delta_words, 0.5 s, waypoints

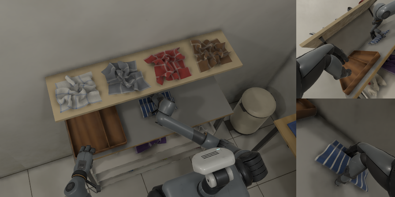R 83 1484 756, 0 100 -1, -30 1 96, 94, tips 17 -8 123, 28 100 125, 6 104 124, -17 101 121. L -232 1358 431, 5 86 50, -6 51 -86, 26, tips 17 -25 123, 25 -67 124, 6 -68 124, -14 -68 121. Base. Camera 1501, 2 88 48, 100 -3 0

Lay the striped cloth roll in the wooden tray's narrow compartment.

R right 1 tipaway 0 close 13t499507501i500496500m500494500r500494500 L right 0 tipaway 0 open 1t500500500i500500500m500500500r500501500 B500500500
